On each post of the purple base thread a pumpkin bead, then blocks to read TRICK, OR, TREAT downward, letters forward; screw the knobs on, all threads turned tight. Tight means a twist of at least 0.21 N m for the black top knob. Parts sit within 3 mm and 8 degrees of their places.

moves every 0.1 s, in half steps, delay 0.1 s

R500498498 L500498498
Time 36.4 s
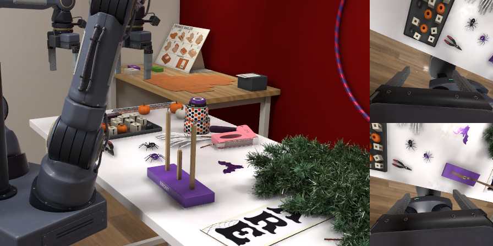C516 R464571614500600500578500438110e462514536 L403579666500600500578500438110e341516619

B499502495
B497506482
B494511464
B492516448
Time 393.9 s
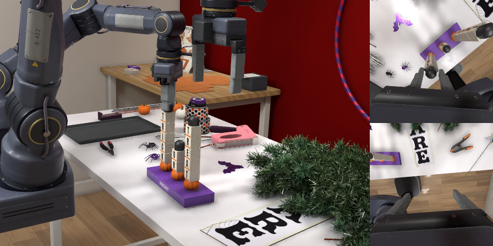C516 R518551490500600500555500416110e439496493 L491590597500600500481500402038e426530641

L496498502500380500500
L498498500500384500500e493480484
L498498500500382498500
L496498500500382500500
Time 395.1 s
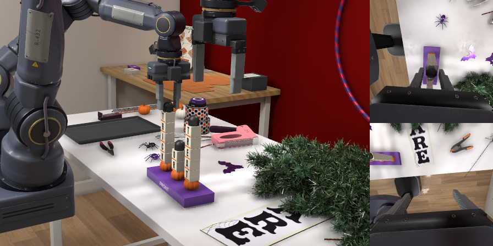C516 R518551489500600500555500416110e439496493 L491590597500600500589500546038e422519631

hold
hold
L498500502
hold
hold
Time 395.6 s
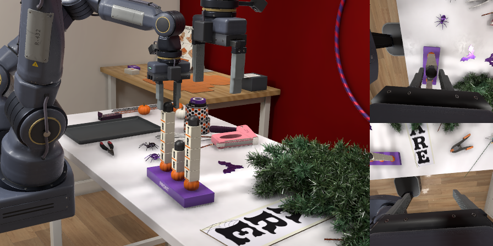C516 R518551490500600500555500416110e439496493 L491590597500600500589500546038e422519631

hold
L496500500500500500495
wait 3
L498498500500500500495
L498498500500500500495
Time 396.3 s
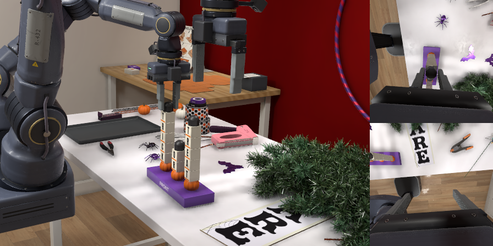C516 R518551490500600500555500416110e439496493 L491590597500600500589500546033e422519631

L498498500500500500495
L498498500500500498495
hold
L498498502500500500495
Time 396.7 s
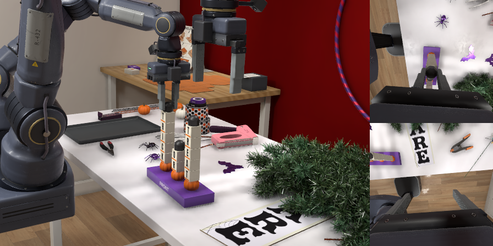C516 R518551490500600500555500416110e439496493 L491590597500600500589500546027e422519631

L498498502500504500500
L498498502500528500500
L498498500500556500500
L498498500500584500500e507516518
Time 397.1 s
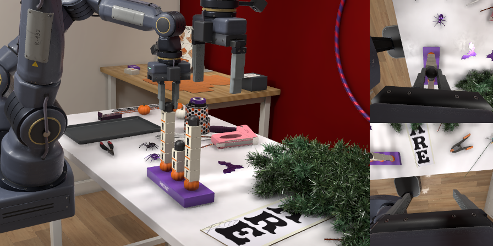C516 R518551489500600500555500416110e439496493 L491590597500600500594500535027e422519632

L498498500500600500500
L498498500500610500500
L498498500500612500500e507524520
L496498500500612500500
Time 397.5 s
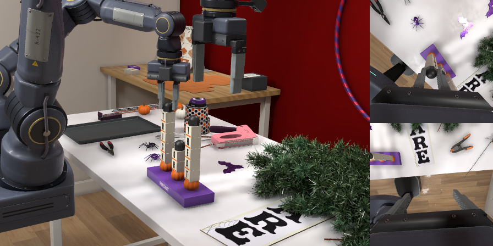C516 R518551490500600500555500416110e439495493 L491590597500600500594500467027e423522635

L496498500500614500500
L496498500500612500500e509524517
L496498500500610500500
L496498500500612500500
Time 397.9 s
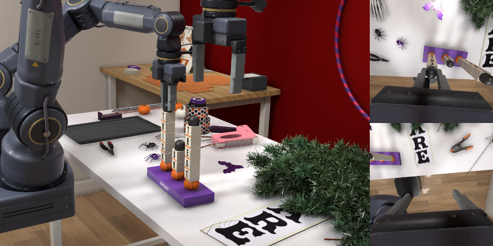C516 R518551489500600500555500416110e439496493 L491590597500600500543500410027e425526639

L498498500500610500500e511524513
L498498500500610500500
L498498500500610500500
L496498498500610500500e511524509
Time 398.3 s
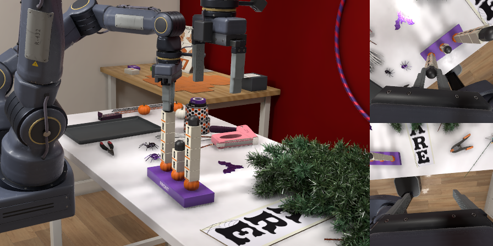C516 R518551490500600500555500416110e439496493 L491590597500600500467500406027e426531642

L496498498500612500500
L498498498500612500500
L496498498500610500500e510522505
L496498498500610500500
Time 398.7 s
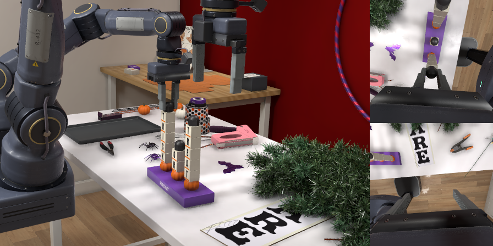C516 R518551490500600500555500416110e439496493 L491590598500600500410500456027e428535644

L496498498500612500500
L496498498500612500500e510522505
L496498498500612500500
L498496498500610500500e510522503
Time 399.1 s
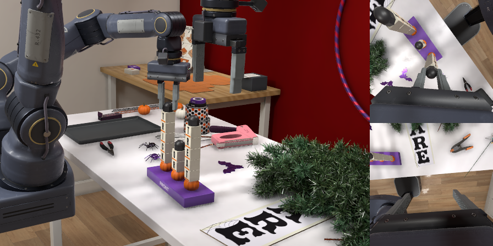C516 R518551490500600500555500416110e439496493 L491590597500600500406500533027e429539645

L498496498500610500500
L496496498500610500500e508520504
L496498500500610500500
L496496500500612500500
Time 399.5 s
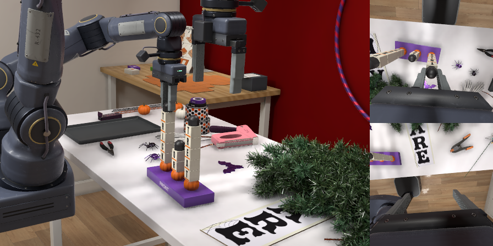C516 R518551490500600500555500416110e439495493 L491590597500600500464500593027e431544646

L498496500500608500500e508518500
L498496500500594500500
L498496500500574500500
L496496500500544500500
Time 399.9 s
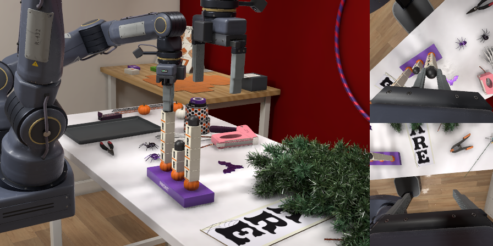C516 R518551490500600500555500416110e439496493 L491590597500600500524500597027e432546646

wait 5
L496494500
hold
hold
L496494500500500500511
hold
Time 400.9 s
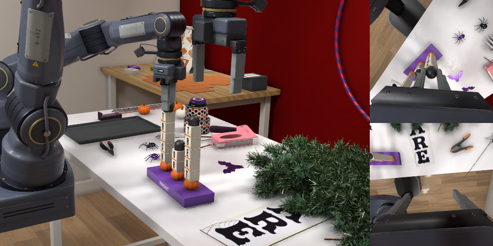C516 R518551490500600500555500416110e439496493 L491590597500600500536500593027e432547646

hold
hold
hold
hold
L498500500500490500500
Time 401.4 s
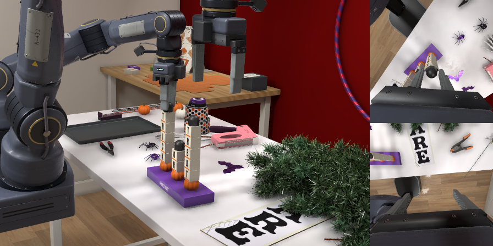C516 R518551490500600500555500416110e439495493 L491590597500600500536500593038e432546646

L496500500500476500500
L496500500500448498500e500500500
L496500500500420498500
L498500500500400500500
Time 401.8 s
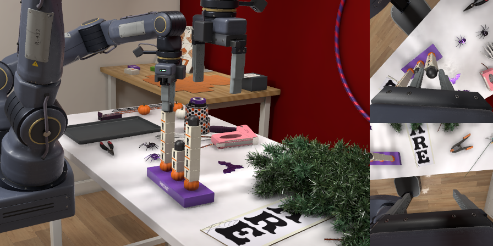C516 R518551489500600500555500416110e439496493 L491590597500600500519500598038e432546646

L498498500500392500500e496484496
L498498500500392500500
L496498502500392500500e496488498
L496498502500394500500
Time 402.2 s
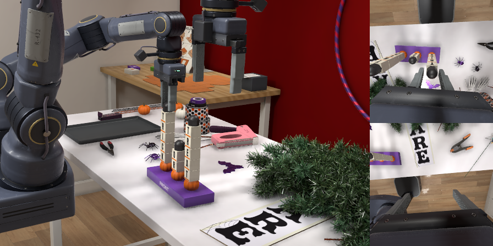C516 R518551490500600500555500416110e439495493 L491590597500600500448500585038e431543646

L496498500500392500500
L496498498500394500500e494484494
L496498500500392500500
L498500502500392500500
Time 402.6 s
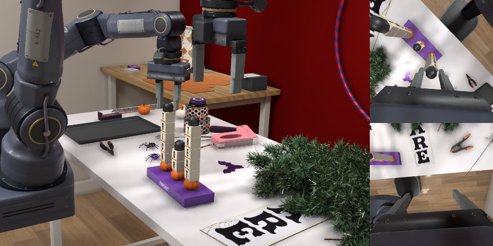C516 R518551490500600500555500416110e439496493 L491590597500600500404500526038e430539645

L498498502500390500500e494482494
L498498500500392498500
L496498500500392500500e494484494
L496498500500390500500
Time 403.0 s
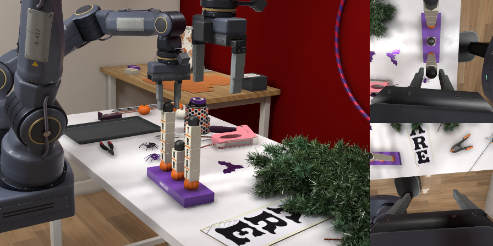C516 R518551490500600500555500416110e439495493 L491590597500600500412500453038e428535644

L496498500500390500500
L496498500500392500500e493482490
L498498500500392500500
L498498502500392500500
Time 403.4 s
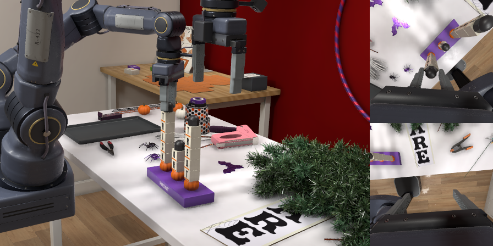C516 R518551489500600500555500416110e439495493 L491590597500600500470500404038e426531641

L498498502500394498500e493482490
L496498500500392498500
L496500500498392500500
L498498500500394500500e493482484
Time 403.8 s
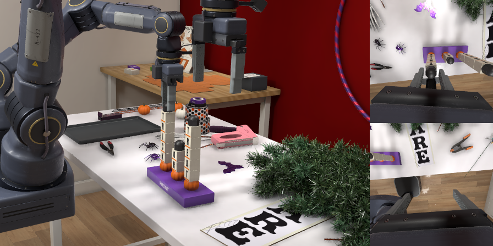C516 R518551490500600500555500416110e439495493 L491590597500600500544500410038e425527639

L498498500500398500500
L496498500500420500500
L496496502500458500500
hold
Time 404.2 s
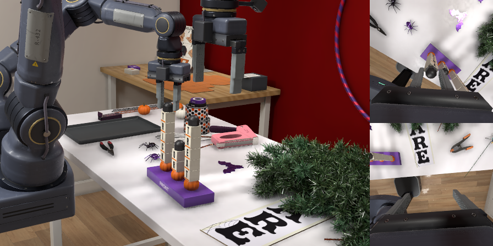C516 R518551489500600500555500416110e439496493 L491590597500600500591500459038e424523636

hold
hold
hold
L498500500
L498502500
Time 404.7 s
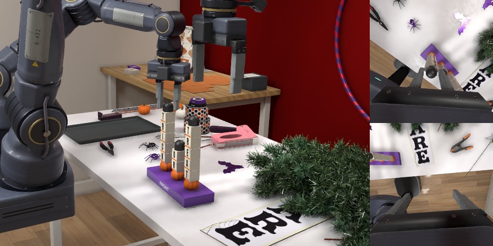C516 R518551490500600500555500416110e439496493 L491590597500600500593500464038e423523636

hold
hold
hold
L496498500500500498494
hold
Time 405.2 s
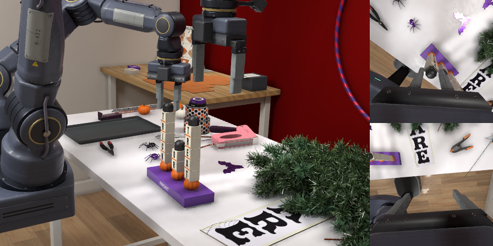C516 R518551490500600500555500416110e439496493 L491590597500600500593500464038e424523636

hold
hold
L498500500500500500494
hold
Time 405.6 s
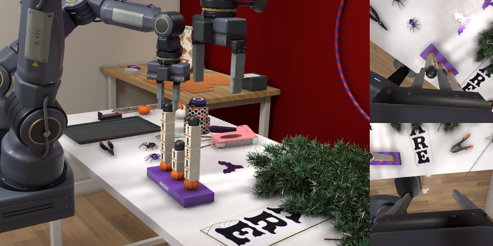C516 R518551490500600500555500416110e439496493 L491590597500600500593500464027e423523636

L498500500500500500494
hold
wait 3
L498504500
L498506500500516500500
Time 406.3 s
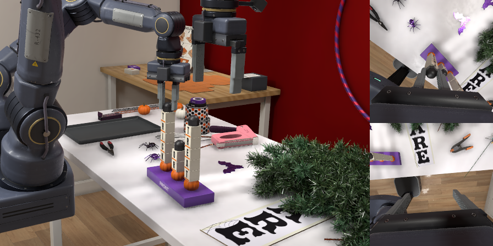C516 R518551490500600500555500416110e439496493 L491590597500600500593500464027e423523636

L498506500500542500500e507516512
L498506500500572500500
L498506500500598500500
L498506500500612500500e511526517
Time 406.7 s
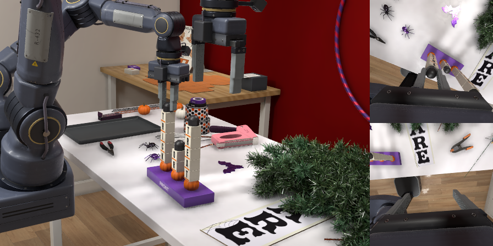C516 R518551490500600500555500416110e439496493 L491590597500600500576500434027e424525637

L498506500500620500500
L498506500500622500500
L498506500500622500500e511528515
L498504500500620500500
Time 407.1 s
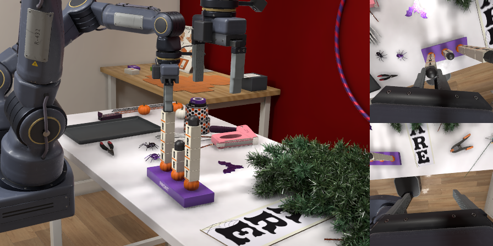C516 R518551490500600500555500416110e439496493 L491590597500600500503500400027e425529640

L498504500500620500500
L498504498500620500500e513528511
L498504498500620500500
L498504498500620500500
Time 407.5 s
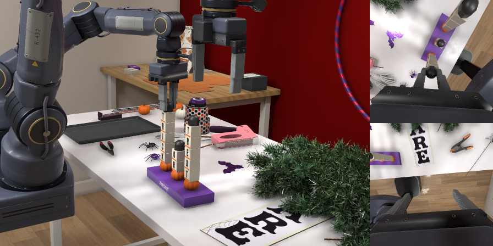C516 R518551490500600500555500416110e439496493 L491590598500600500427500431027e427533643

L498504498500618500500e512528507
L498504498500622500500
L498504498500620500500
L498504498500620500500e510526505
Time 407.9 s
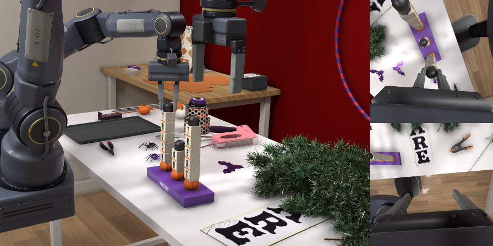C516 R518551490500600500555500416110e439496493 L491590598500600500402500518027e429539645

L498504498500618500500
L496504498500608500500
L496504498500592500500e506520506
L496504498500562500500
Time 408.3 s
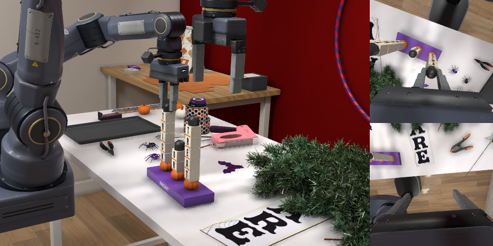C516 R518551490500600500555500416110e439496493 L491590597500600500434500575027e430542645

L496504498498534500500
L498504500498514500504
hold
hold
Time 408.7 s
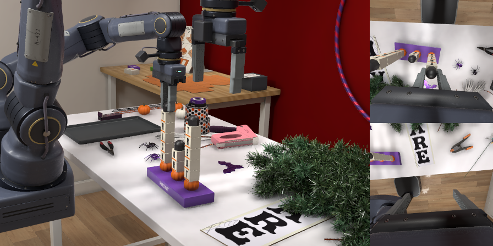C516 R518551490500600500555500416110e439496493 L491591597500600500449500586028e431544646

hold
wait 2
L498504500500502500532
hold
L496498500
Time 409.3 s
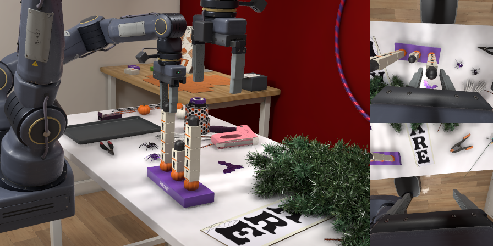C516 R518551490500600500555500416110e439496493 L491591597500600500450500587049e431544646

hold
L496488500
L496472500
L490450501
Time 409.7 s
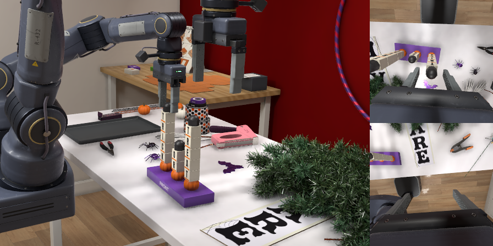C516 R518551490500600500555500416110e439496493 L491589597500600500450500587060e431543645

L480430501e475448491
L456426505e456430501
L426440507e437430518
L410458507500500500500
